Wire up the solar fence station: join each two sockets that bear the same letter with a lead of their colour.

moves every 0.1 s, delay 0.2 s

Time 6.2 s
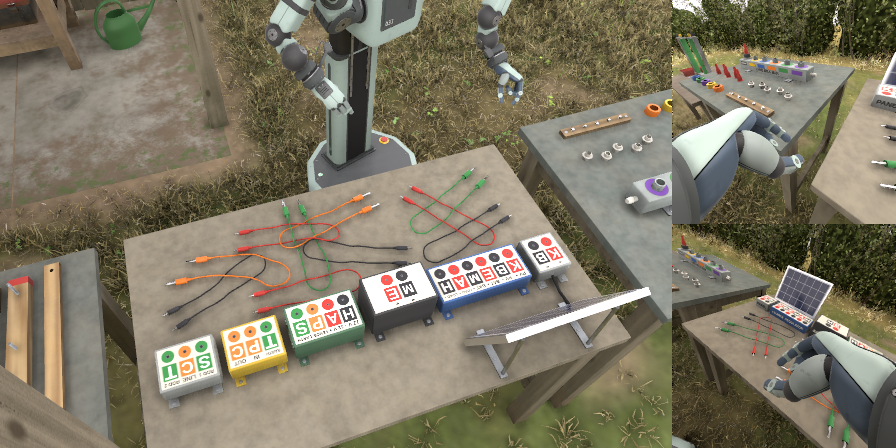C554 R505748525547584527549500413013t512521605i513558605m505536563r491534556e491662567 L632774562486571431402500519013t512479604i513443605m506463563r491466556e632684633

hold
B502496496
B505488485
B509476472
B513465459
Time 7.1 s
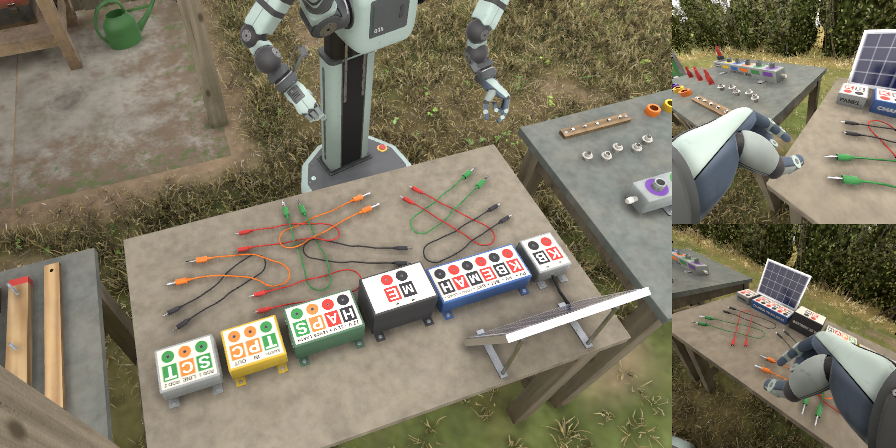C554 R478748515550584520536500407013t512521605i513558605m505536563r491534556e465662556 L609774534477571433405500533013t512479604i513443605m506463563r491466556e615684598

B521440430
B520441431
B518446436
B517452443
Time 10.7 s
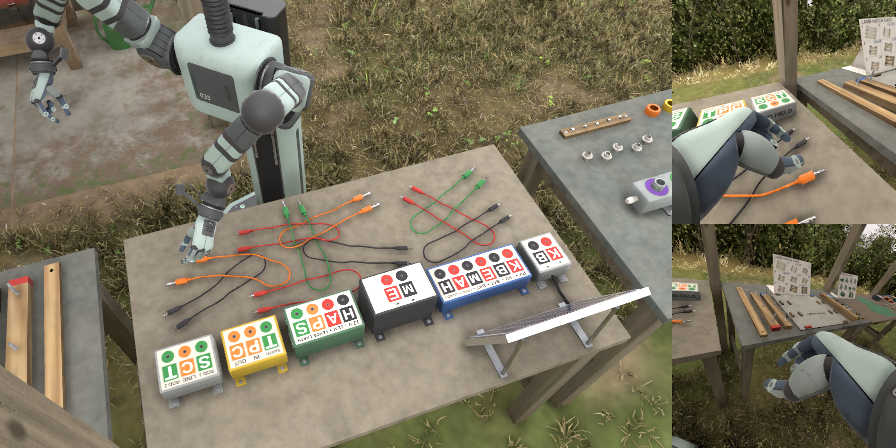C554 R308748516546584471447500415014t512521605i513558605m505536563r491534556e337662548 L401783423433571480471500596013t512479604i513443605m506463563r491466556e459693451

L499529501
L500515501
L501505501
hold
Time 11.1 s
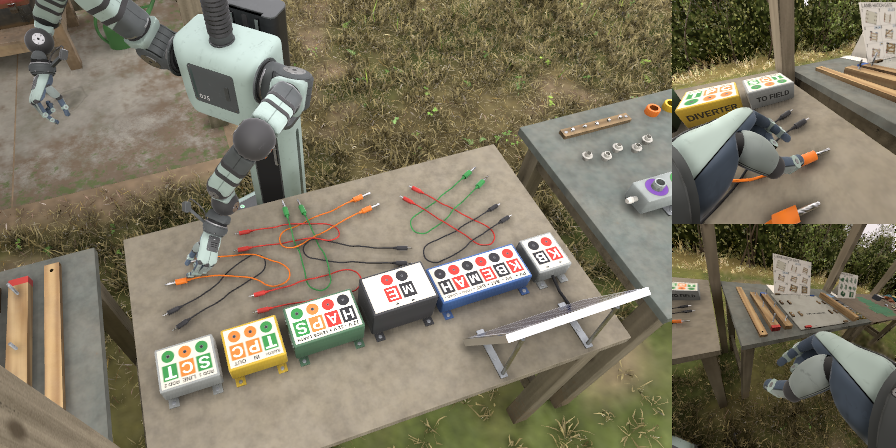C554 R307748516546584471447500415014t512521605i513558605m505536563r491534556e338662548 L401798423432571480472501596013t512479604i513443605m506463563r491466556e454704448

hold
Lt500503500i500497500
L499500500t500505500i500495500
L497502500500501500500
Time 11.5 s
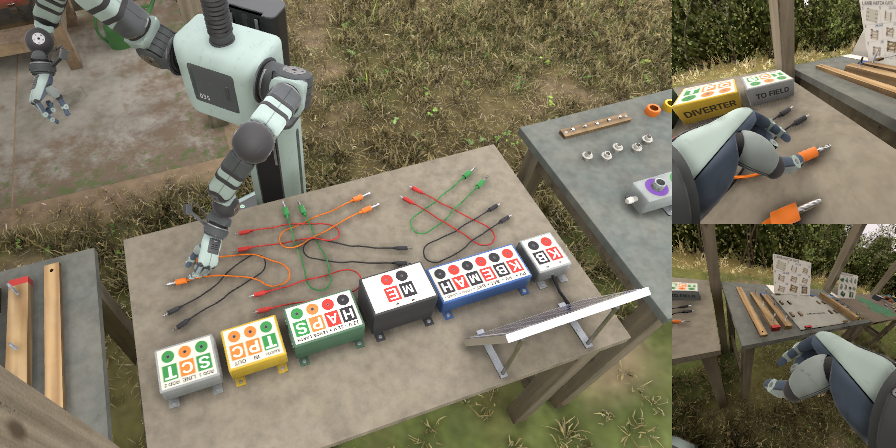C554 R307748516546584471447500415014t512521605i513558605m505536563r491534556e338662548 L401799423432571480472501596014t512479604i513442605m506463563r491466556e454704448

L497503499
L498503499
L498503499
L497502499500501501500
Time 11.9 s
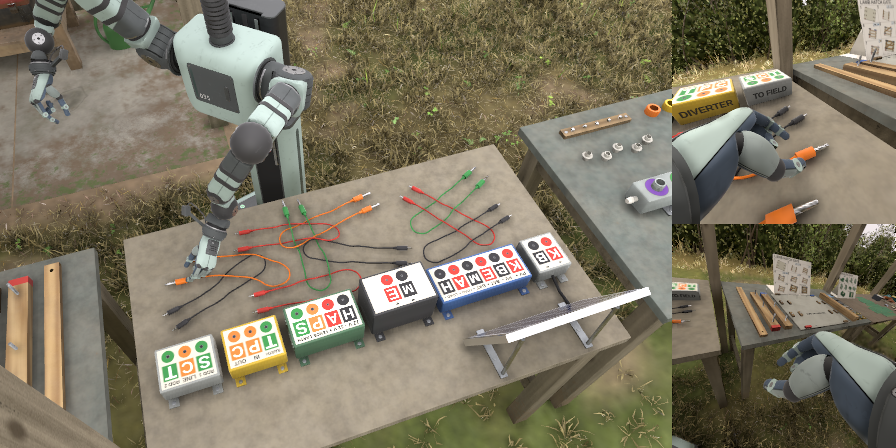C554 R307748516546584471447500415014t512521605i513558605m505536563r491534556e338662548 L399800422432571481473501596020t512483604i513438605m506463563r491466556e453705448

L497502499
L498503499
L498504500
L498504500500501500500
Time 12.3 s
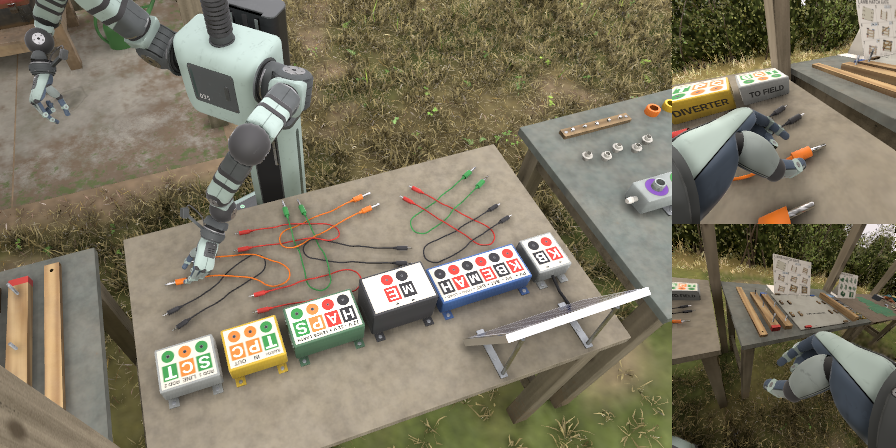C554 R307748516546584471447500415014t512521605i513558605m505536563r491534556e338662548 L397801422431570481474500597020t512484604i513438605m506463563r491466556e452706448

L498503499
L498503499
L499504500
L499504500
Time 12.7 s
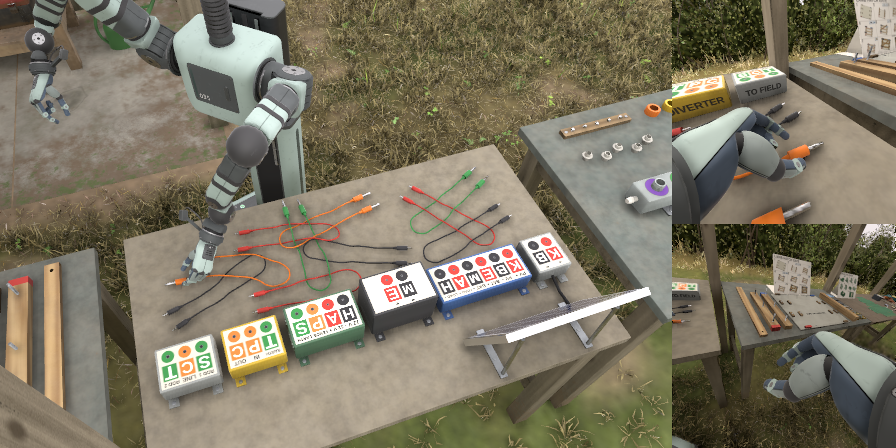C554 R307748516546584471447500415014t512521605i513558605m505536563r491534556e338662548 L396803421431570482475500597020t512484604i513438605m506463563r491466556e450707448

L499504500
L500504500
L500503500
L501502500
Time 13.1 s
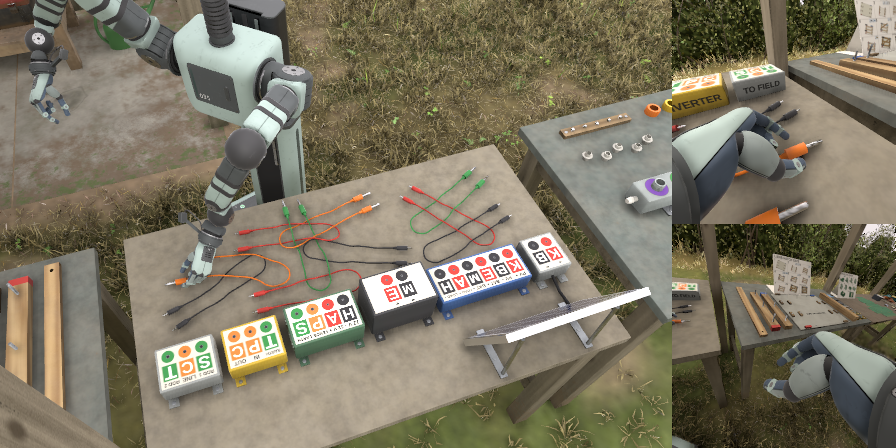C554 R307748516546584471447500415014t512521605i513558605m505536563r491534556e338662548 L395805421431570482475500597020t512484604i513438605m506463563r491466556e449709448

L501502501
L501503501
L501503500
L501502500
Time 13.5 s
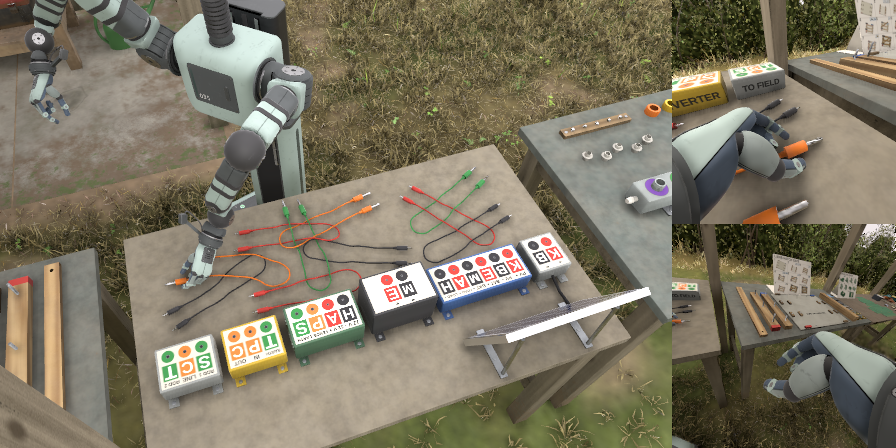C554 R307748516546584471447500415014t512521605i513558605m505536563r491534556e338662548 L395807421431570482475500597020t512484604i513438605m506463563r491466556e449710448

L501502501
L501502501
L501502500
L502502500
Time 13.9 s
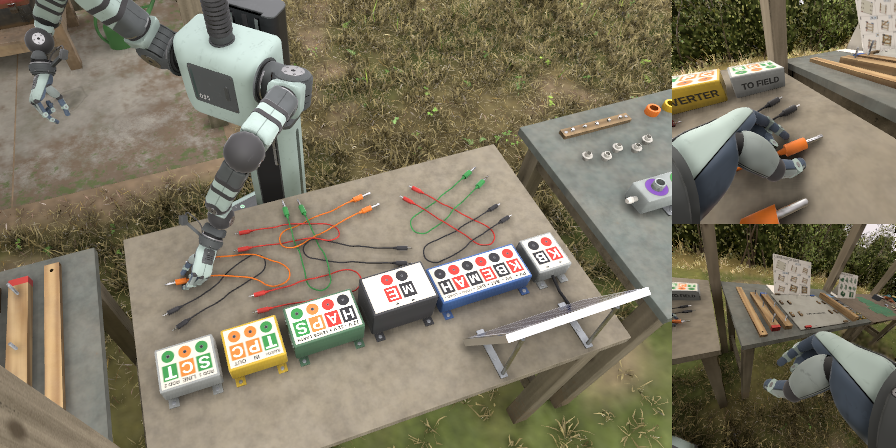C554 R307748516546584471447500415014t512521605i513558605m505536563r491534556e338662548 L395808421431570482475500597020t512484604i513438605m506463563r491466556e448711448

L501499501
hold
L501499500
hold
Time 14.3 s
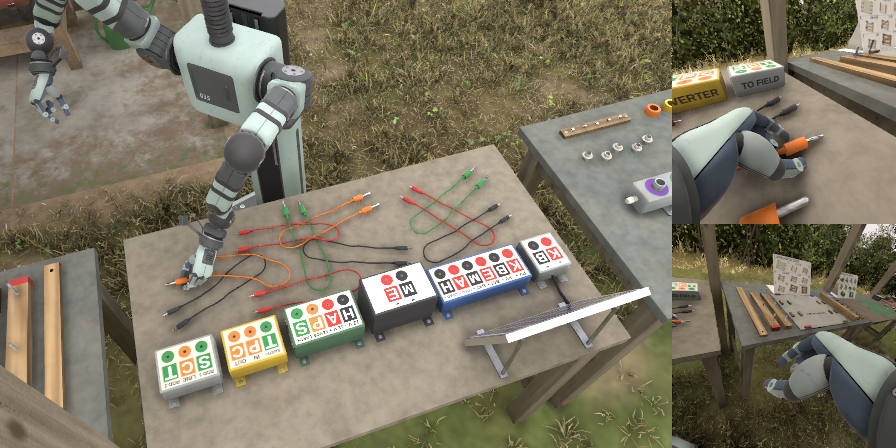C554 R307748516546584471447500415014t512521605i513558605m505536563r491534556e337662548 L395808421431570482475500597020t513484604i513438605m506463563r491466556e448711448

hold
hold
L501500500
L501501500
hold
L501501501
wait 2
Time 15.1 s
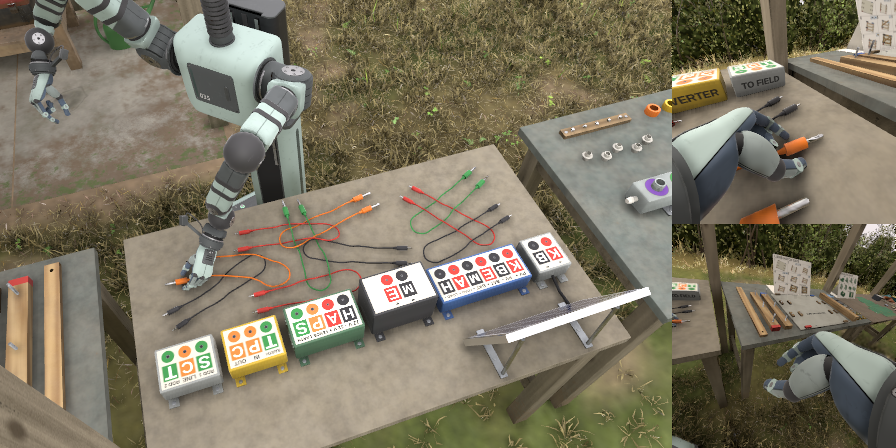C554 R308748516546584471447500415014t512521605i513558605m505536563r491534556e338662548 L395808421431570482475500597020t513484604i513438605m506463563r491466556e448711447

hold
L501499502t499497500i499502500
L500497503t499495500i499504500
L500496502
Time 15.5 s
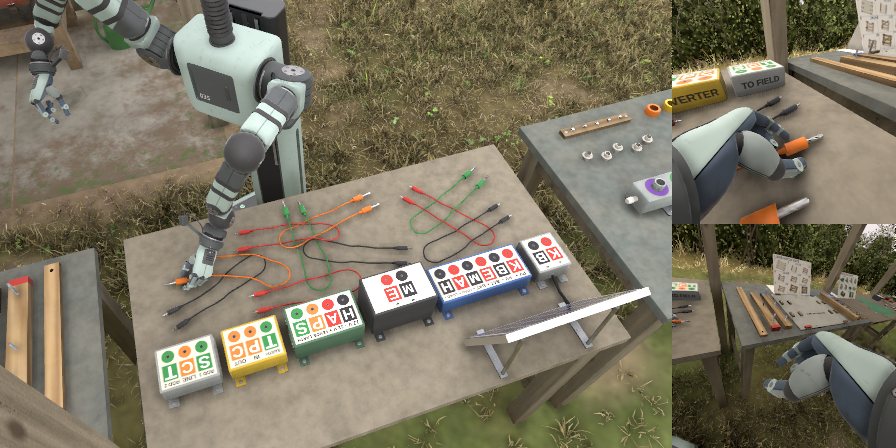C554 R307748516546584471447500415014t512521605i513558605m505536563r491534556e337662548 L395808421431570482475500597020t513484604i513437605m506463563r491466556e448711447

L501497501500500500500t500496500i500504500
Lt500497500i500504500
Lt500497500i500504500
Lt500497500i500504500
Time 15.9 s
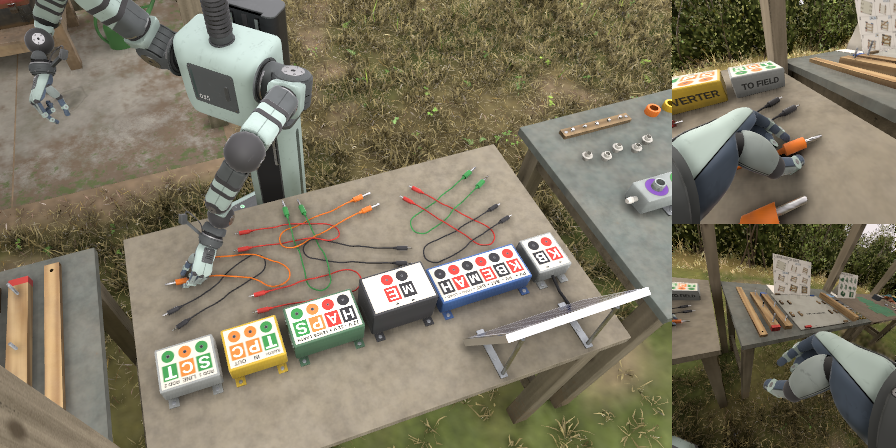C554 R307748516546584471447500415014t512521605i513558605m505536563r491534556e338662548 L395807422431571482475500597013t513478604i512442605m506463563r491466556e449711447

Lt500497500i501504500
Lt500497500i501504500
Lt500497500i501504500
Lt500497500i500504500
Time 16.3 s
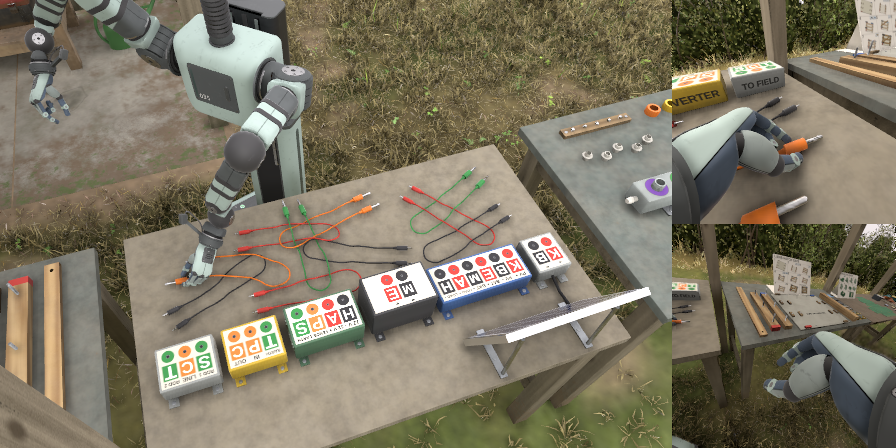C554 R307748516546584471447500415014t512521605i513558605m505536563r491534556e338662548 L395807422431571482475500597007t513475604i513446605m506463563r491466556e449711447

Lt499500500i500501500
Lt500496499i500504499m500500499r500500499
Lt500491497i501509497m500500497r500500497
L501498500t501488496i502512496
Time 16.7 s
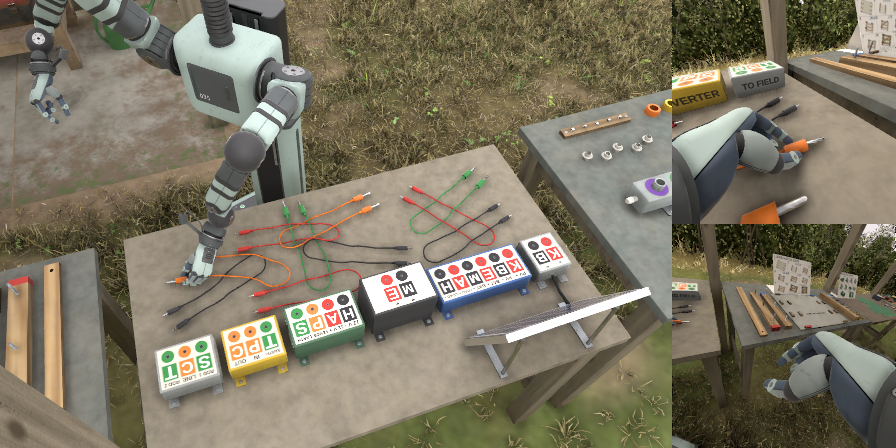C554 R307748516546584471447500415014t512521605i513558605m505536563r491534556e338662548 L395807422431571482475500597005t513474604i513448606m506463563r491466556e449711447

L501495500i502511496m500500497
L501493501t501488496i502512495m500500497r500500498
L501493501i502513495r500500498
Lm500500497r500500498
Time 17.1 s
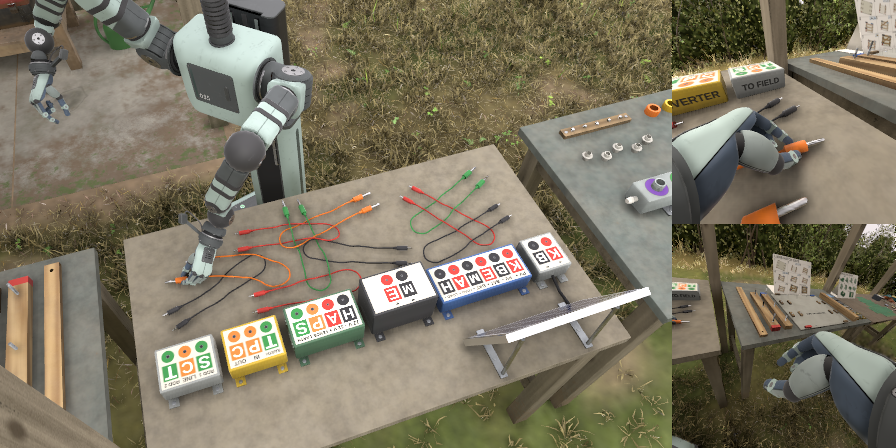C554 R307748516546584471447500415014t512521605i513558605m505536563r491534556e338662548 L395806422431571482475500597003t513472604i514450605m506463559r491466553e449710448

L501498500t502487496r500500498
Lm500500497r500500498
Lr500499498
L501498501t502485495i502515495m500500498r500499498
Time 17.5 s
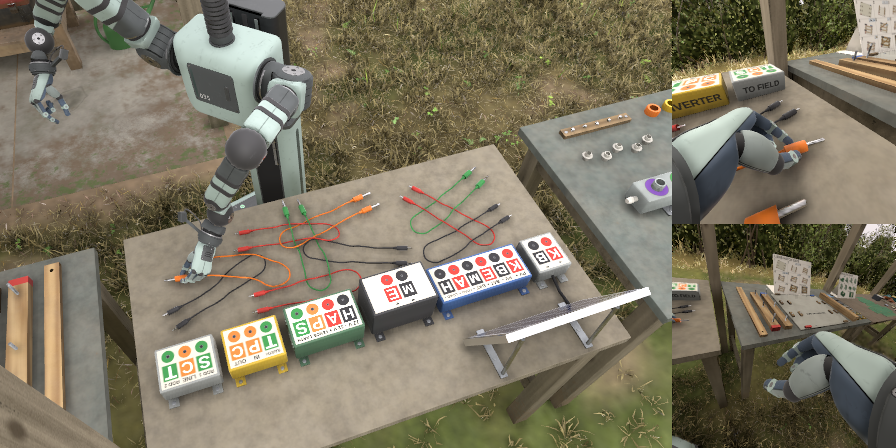C554 R307748516546584471447500415014t512521605i513558605m505536563r491534556e338662548 L395805422431571482475500597003t513472604i514450605m506463556r491466550e450709448

L501492501t502483494i503516494m500499498r500499498
L501486500500501499500i503517493
L501481499501503498500t502482493i503518492r500499499
L501479497501505495500r500499499
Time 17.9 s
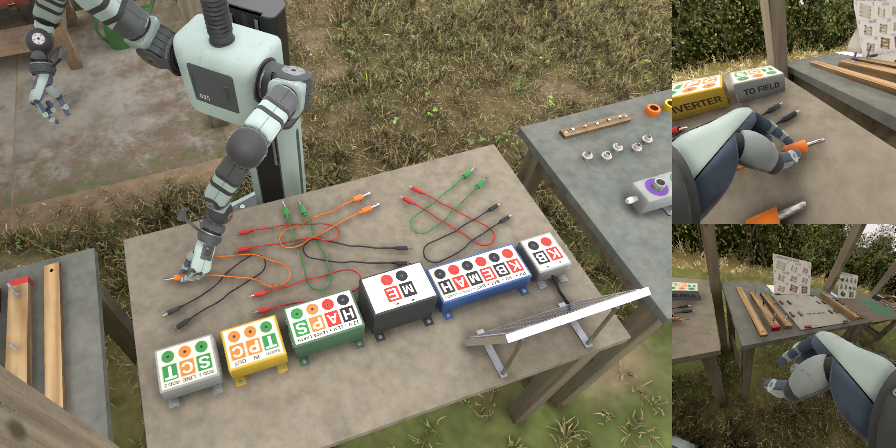C554 R307748516546584471447500415014t512521605i513558605m505536563r491534556e338662548 L395802422432571483475500597002t513472604i515450605m506462553r491465548e451706448

L501479496501508492500t503481493
L500479494501511489500
L500479493501513487500
L501479492501513487500
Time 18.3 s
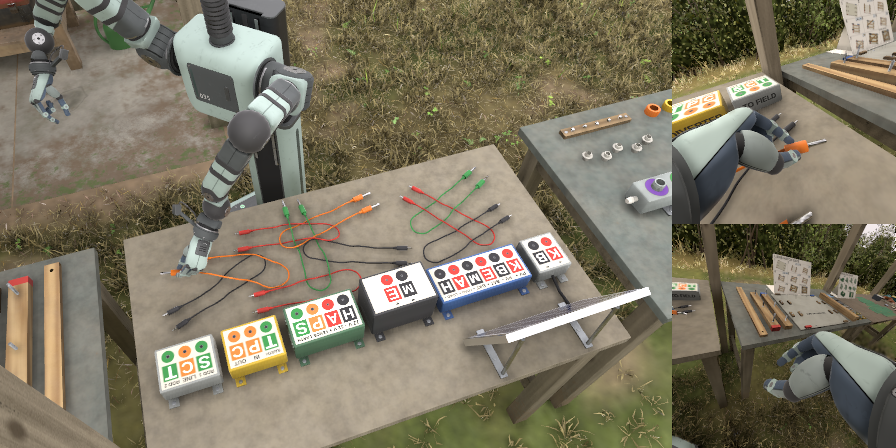C554 R307748516546584471447500415014t512521605i513558605m505536563r491534556e338662548 L395793420439579491486501599002t512472604i515451605m506462553r491464547e453695451

L502480492501513487500
L501481491500513487500
L501482489499513487500
L502482488498512487500
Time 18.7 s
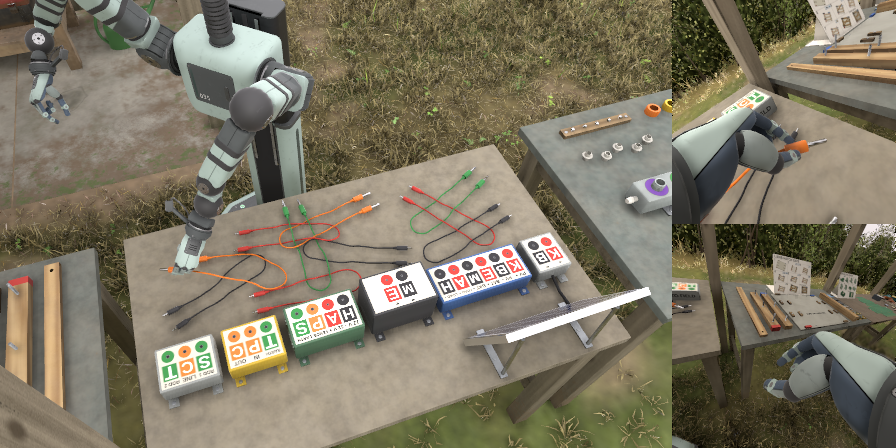C554 R308748516546584471447500415014t512521605i513558605m505536563r491534556e337662548 L396785416455589502506501600002t512471604i515451605m506462553r491464547e455685456

L502483487497512488500
L502485486497513488500
L502486485496513488500t505481493
L503487484495513488500
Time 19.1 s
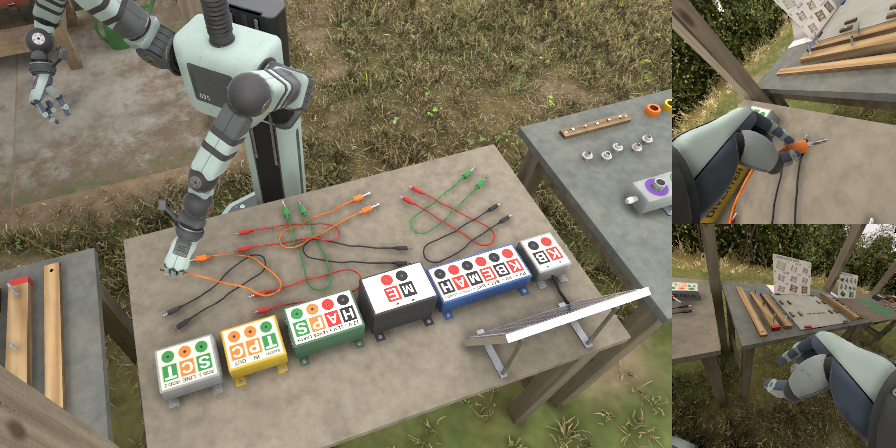C554 R307748516546584471447500415014t512521605i513558605m505536563r491534556e338662548 L397778411474596505525501597002t512471604i515451605m506462553r491464547e454680460

L503489484495512488500
L503490484495512488500
L503491484494513488500
L503492483493513489500
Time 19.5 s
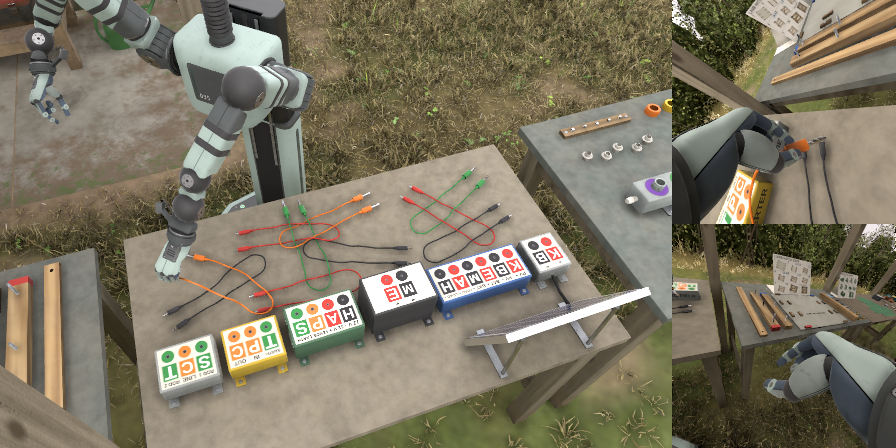C554 R307748516546584471447500415014t512521605i513558605m505536563r491534556e338662548 L398774404493600501543502590002t514472604i515451605m506462553r491464547e450679462

L504494483492512489500
L504495482492512490500
L504496482492512490500
L505497482491512490500
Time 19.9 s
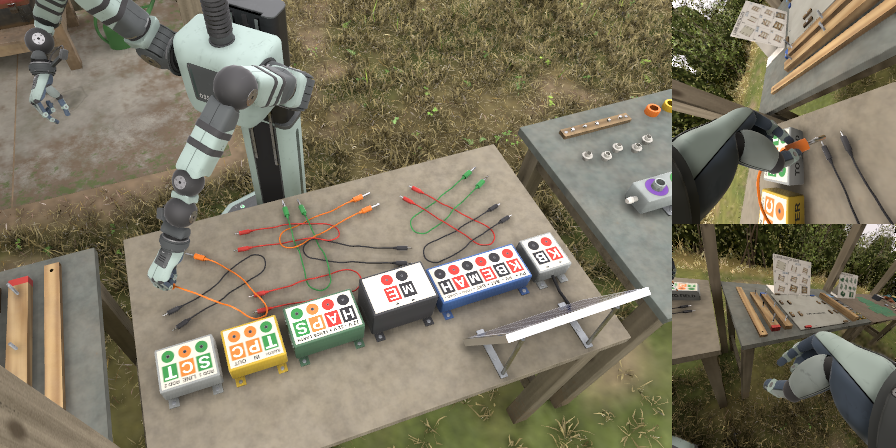C554 R307748516546584471447500415014t512521605i513558605m505536563r491534556e338662548 L400771396509599490560503580002t515472604i515451605m506462553r491464547e446680463

L505498483491513491500
L505500483490513492500
L505501482490512492500
L505502482489512492500
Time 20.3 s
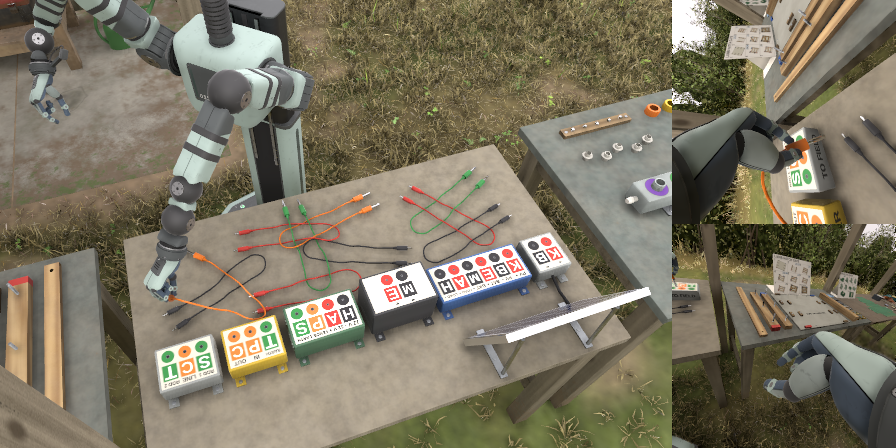C554 R307748516546584471447500415014t512521605i513558605m505536563r491534556e338662548 L401770387519595474574503567002t515472604i515451605m506462553r491464547e443683463

L505504483489513493500
L506505484489513493500
L506506484488512494500
L506508484488512495500
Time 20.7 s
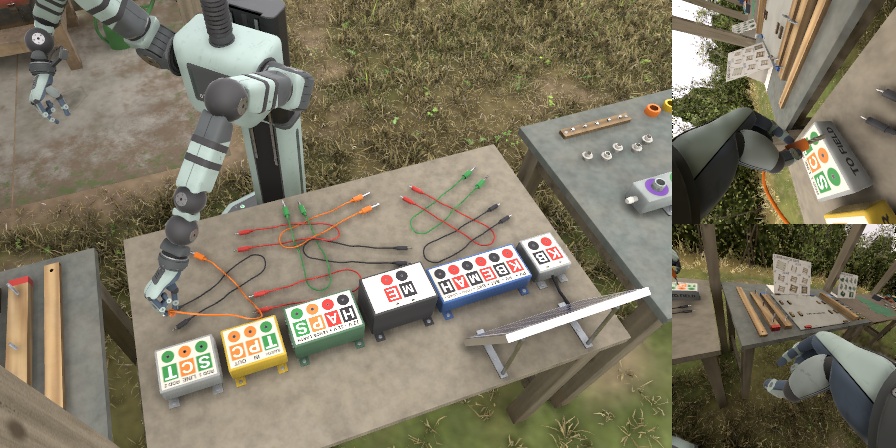C554 R307748516546584471447500415014t512521605i513558605m505536563r491534556e338662548 L403772379523586455586503551002t515472604i515451605m506462553r491464547e441687461

L506510485488512495500
L506512485488511496500
L506515484491508497500
L506516485495505499500
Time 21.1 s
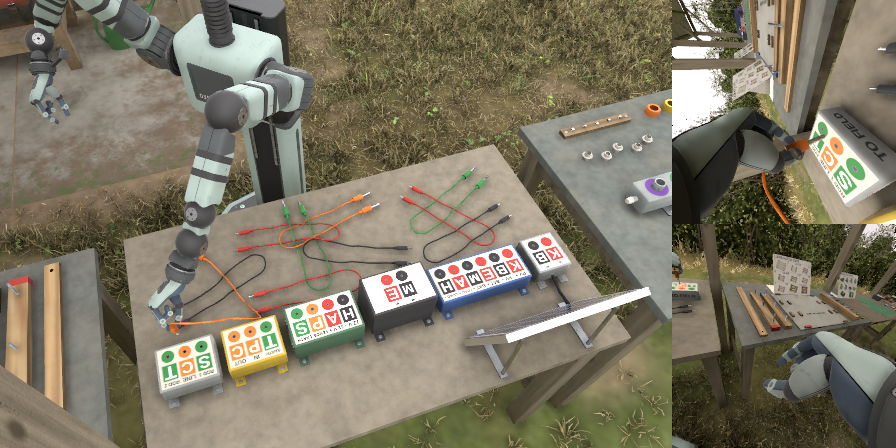C554 R307748516546584471447500415014t512521605i513558605m505536563r491534556e338662548 L405776371520575437594504535002t515472604i515451605m506462553r491464547e441693457

L505510491
L503503497500500500500
hold
hold
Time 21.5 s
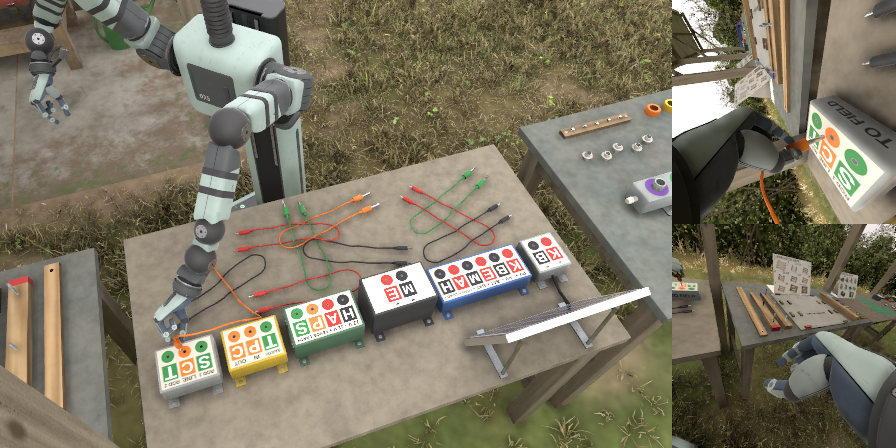C554 R308748516546584471447500415014t512521605i513558605m505536563r491534556e338662548 L406780366518572433595504531002t515472604i515451605m506462553r491464547e442699454

hold
hold
L502501502498500499500t501478490i502522489
L502502503495500498500t502477490i503523489
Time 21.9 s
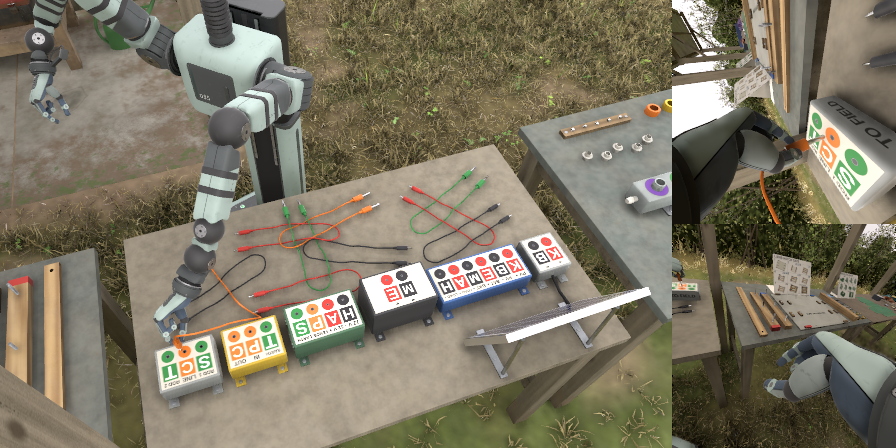C554 R307748516546584471447500415014t512521605i513558605m505536563r491534556e338662548 L406780367518572433595504531002t515472604i515451605m506462553r491464547e442699454

L502502503494500497500t502476490
L502503503494500497500
L502503502
L502504502
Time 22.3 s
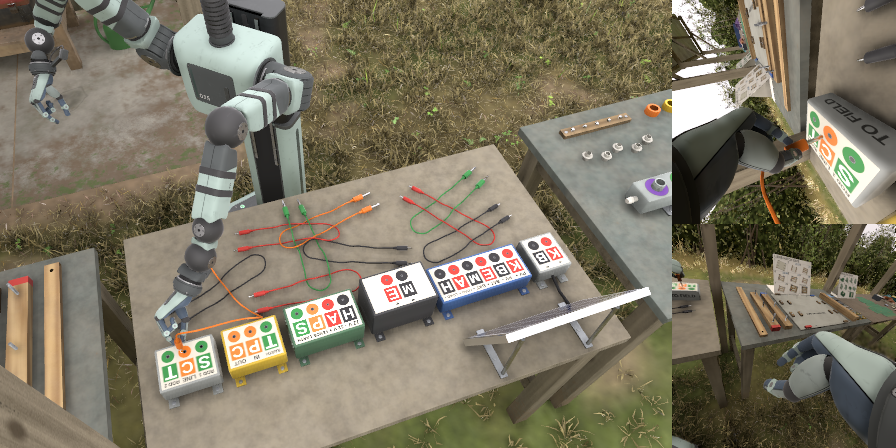C554 R307748516546584471447500415014t512521605i513558605m505536563r491534556e338662548 L406781367521566428595503530002t515471604i513451605m506462553r491464547e439699455

L502505501
L501507501
hold
L501503501
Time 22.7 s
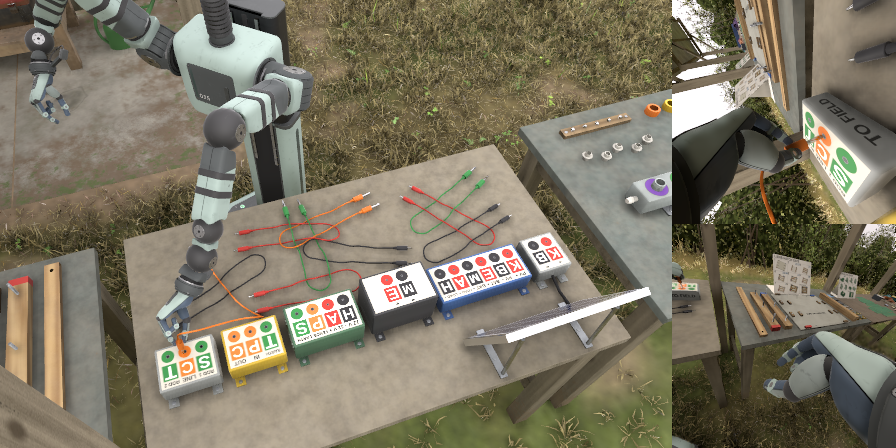C554 R308748516546584471447500415014t512521605i513558605m505536563r491534556e338662548 L407783367521565427595503530002t515471604i513451605m506462553r491464547e439701454

hold
hold
hold
hold
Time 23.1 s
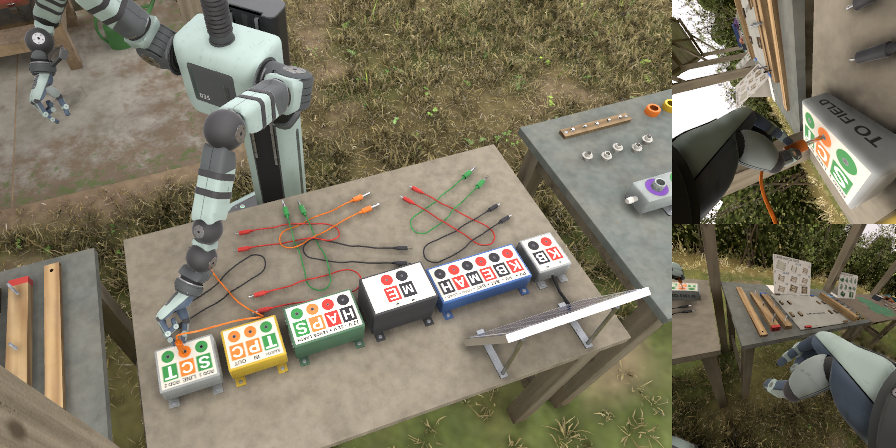C554 R307748516546584471447500415014t512521605i513558605m505536563r491534556e337662548 L406783367521565427595503530001t514471604i513451605m506462553r491464547e439701454

L502499501
L502495501t502478491
L502495501501500499500t501479491i504522490
L501497502501500499500t500480492i504521491
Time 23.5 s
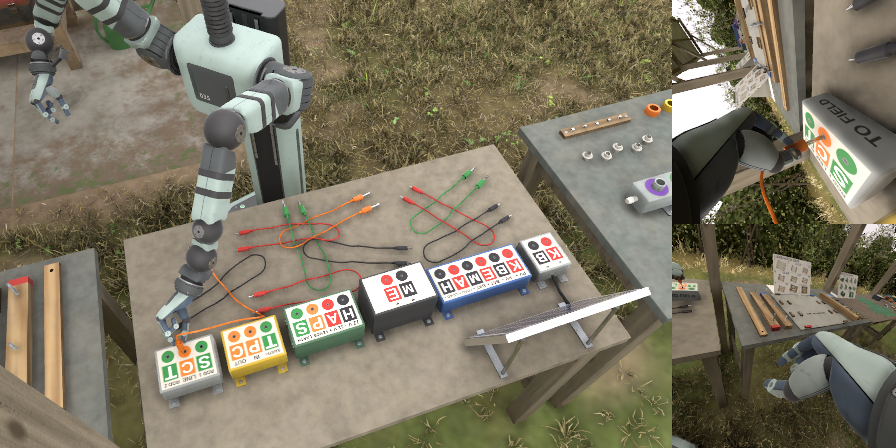C554 R307748516546584471447500415014t512521605i513558605m505536563r491534556e337662548 L407783368521565427595503530001t515471604i513451605m506462553r491464547e439700455

Lt500481492
Li504520491
Li504520491
hold
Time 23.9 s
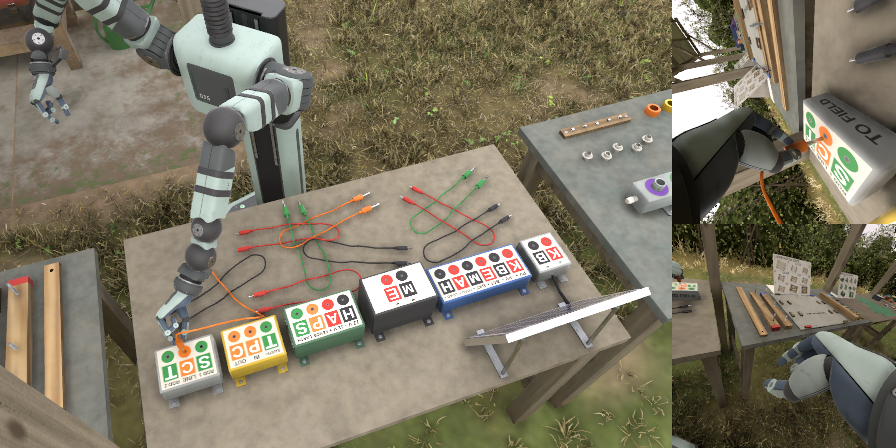C554 R307748516546584471447500415014t512521605i513558605m505536563r491534556e338662548 L407782368522566428595502531001t514471604i513451605m506462553r491464547e438700455

L502499501t501479491i504522489
L501499501501500500500t502478490i505524488
L501499502502500500500t502477490
L501500502
L501502501t501477490
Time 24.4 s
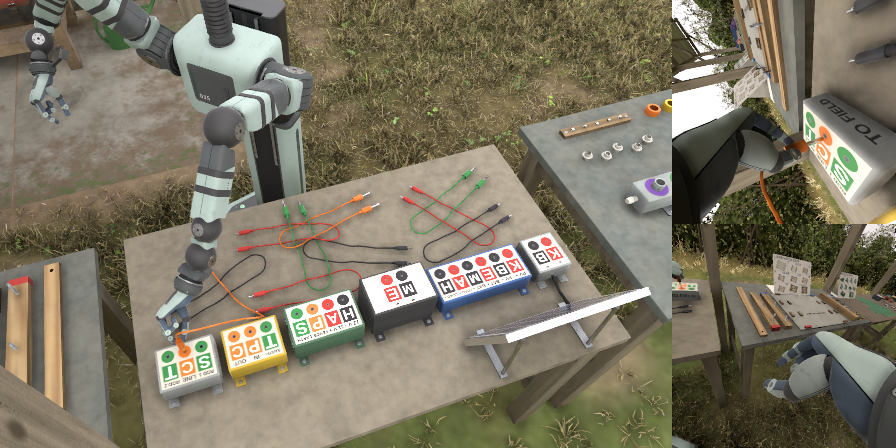C554 R307748516546584471447500415014t512521605i513558605m505536563r491534556e338662548 L407782368522566429595501531001t514471604i514451605m506462553r491464547e439699455

L501505500
L501506500
hold
hold
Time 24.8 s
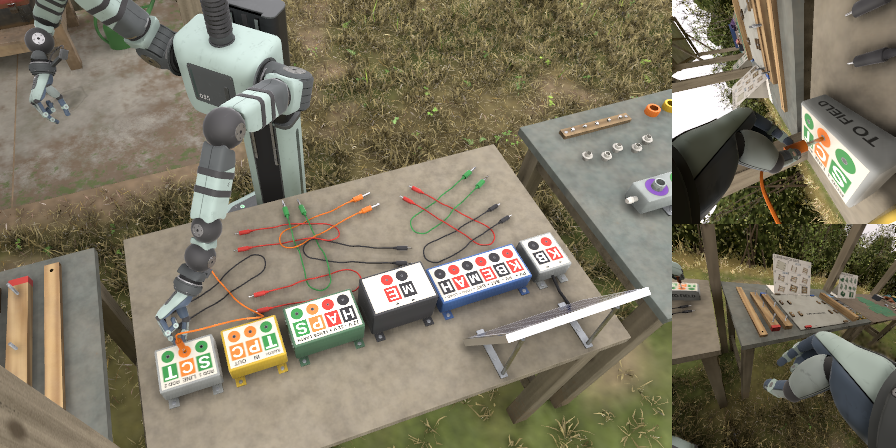C554 R307748516546584471447500415014t512521605i513558605m505536563r491534556e338662548 L406784368522567429595501531001t513471604i513451605m506462553r491464547e438701455

L502499501
hold
hold
hold
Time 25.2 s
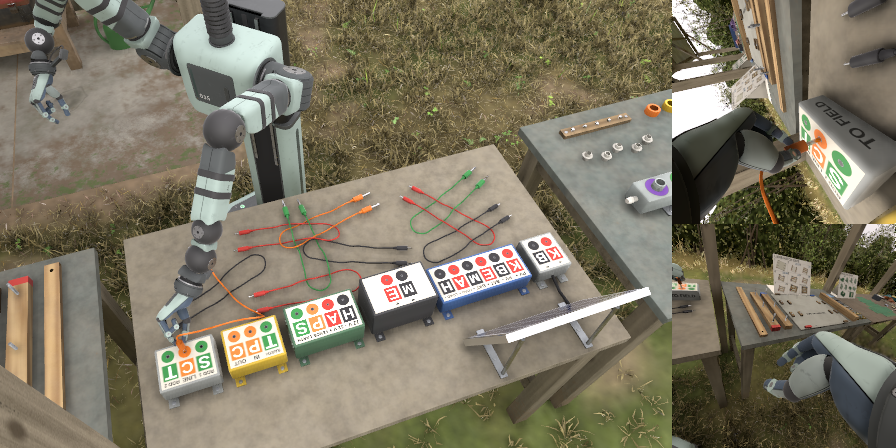C554 R307748516546584471447500415014t512521605i513558605m505536563r491534556e338662548 L407784368522567429595501531001t513471604i513451605m506462553r491464547e439701454

L501501500501500500500
L501503500502500501500
L501504501501500502500
L502503501499500503500
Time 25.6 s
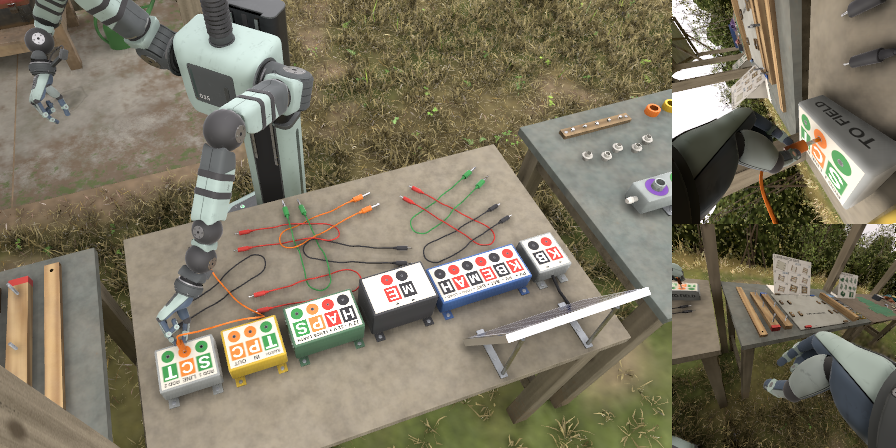C554 R307748516546584471447500415014t512521605i513558605m505536563r491534556e338662548 L406785368522568430595501531001t513471604i513451605m506462553r491464547e439702454

L502502501499500503500
L502502501499500502500
L502503501500500502500
L502503501500500503500
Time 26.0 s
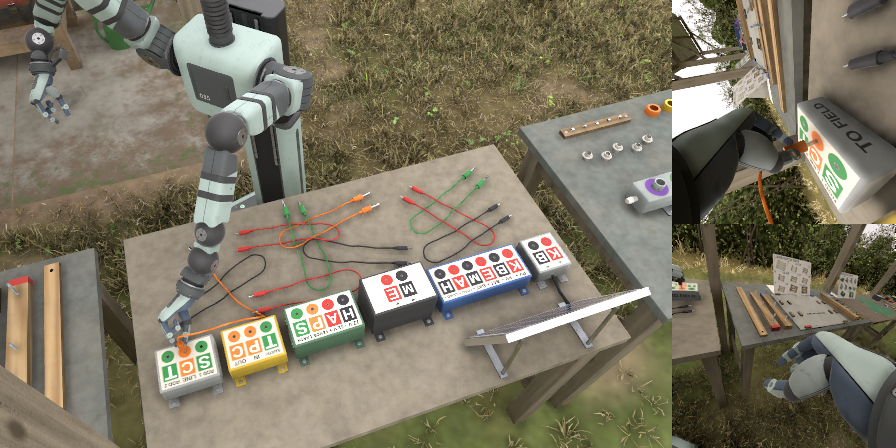C554 R307748516546584471447500415014t512521605i513558605m505536563r491534556e338662548 L406786368519568429595505531001t512471604i513451605m506462553r491464547e440702453

L502504500499500503500
L503505500499500502500
L503506501
L502507501
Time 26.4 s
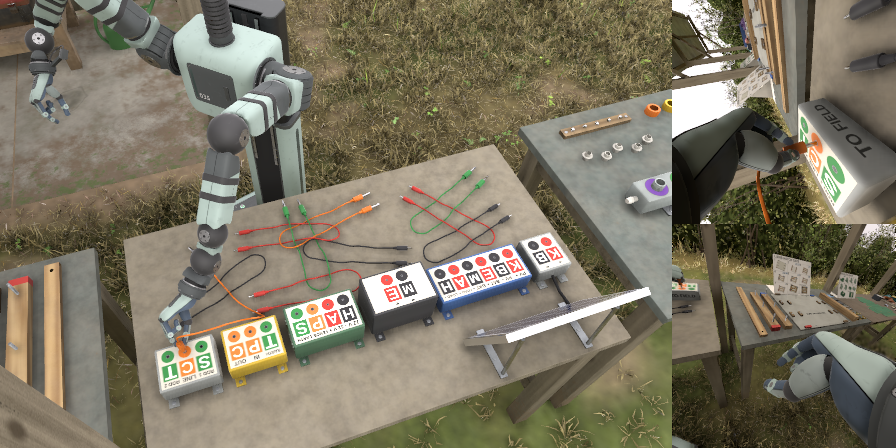C554 R307748516546584471447500415014t512521605i513558605m505536563r491534556e337662548 L406787368516568428595509530001t511470604i513451605m506462553r491464547e441703453

L502506501
L502505501
L503502499t506479491
L503499498t504480491
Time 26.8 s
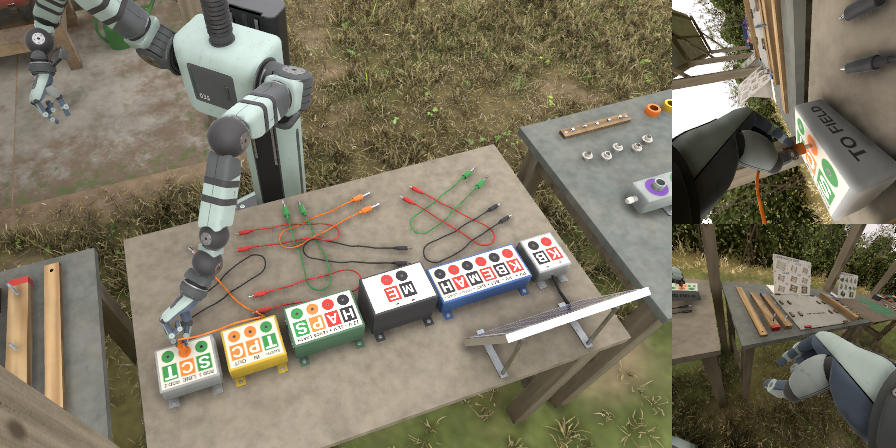C554 R307748516546584471447500415014t512521605i513558605m505536563r491534556e337662548 L406788369516568428595509530000t511468603i514453605m506462553r491464547e440705452

L504497497t504482492i504518491
Lt502488495i502509496
Lt502493498i501504499m500500501r500500501
Lt500504502i498494503m499501510r500502509
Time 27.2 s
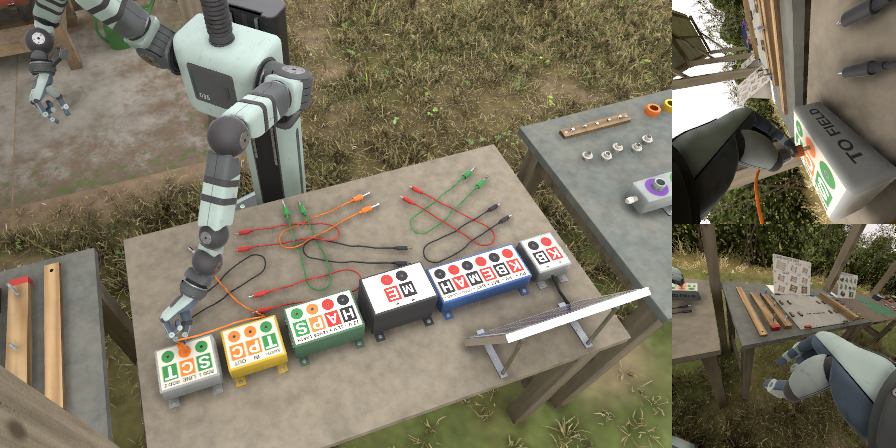C554 R307748516546584471447500415014t512521605i513558605m505536563r491534556e338662548 L406789369516569429595509530000t512466603i515459602m506462553r491464547e440704452

L502499498t500506502i497491503m500501507r500502506
L501496504t500508501i497485502m500500505r500501505
L499494511t500509500i497484500m500500503r500500503
L498495511i498490500m500500502
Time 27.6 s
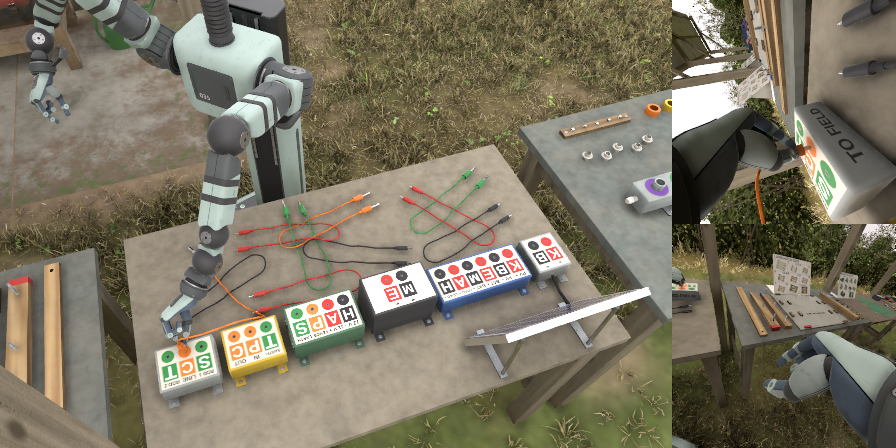C554 R307748516546584471447500415014t512521605i513558605m505536563r491534556e338662548 L406788369516568429595509530000t512470604i514453605m505463560r491466553e440703453

Li499497500
L500495501502500495500i500502500
L500493498504500490500
L500491496504500487500
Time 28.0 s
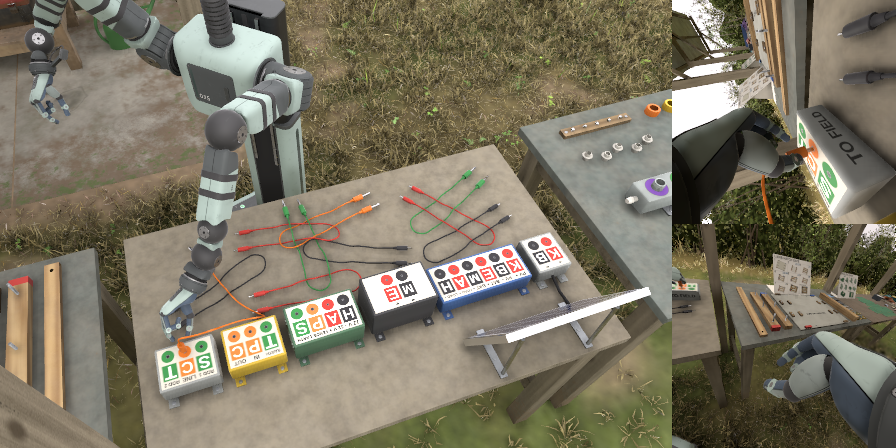C554 R307748516546584471447500415014t512521605i513558605m505536563r491534556e338662548 L406787372517568429595508530012t512477604i512442605m505463562r491466556e439700455

L501492497504500486500
L501491497504500487500
L501492497504500488500
L501495499503500492500
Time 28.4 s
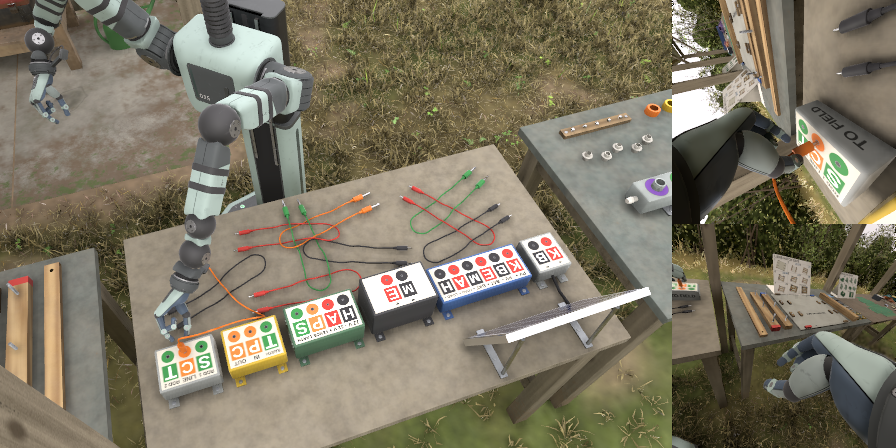C554 R307748516546584471447500415014t512521605i513558605m505536563r491534556e338662548 L406783371530568433594488530012t512478604i512443605m506463562r491466556e434699458

L502498499
L504501494
L506504490
L504503493
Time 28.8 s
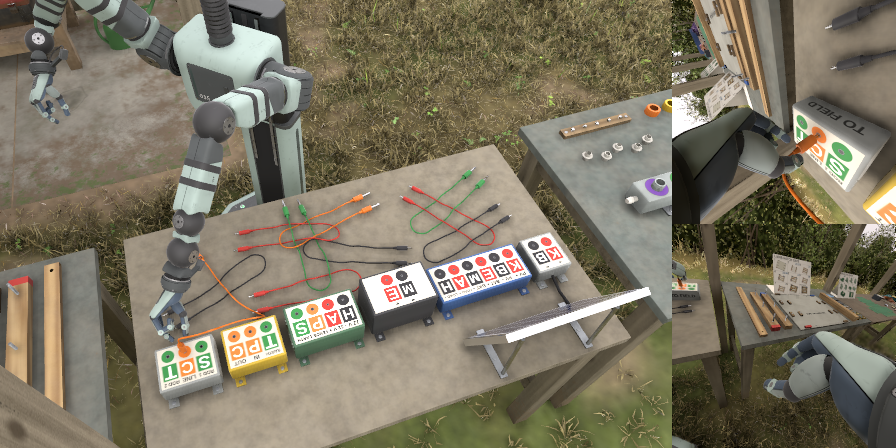C554 R307748516546584471447500415014t512521605i513558605m505536563r491534556e338662548 L406782370537567435593478530012t512478604i512443605m506463562r491466556e433700458

L502500498
hold
L501499501
hold
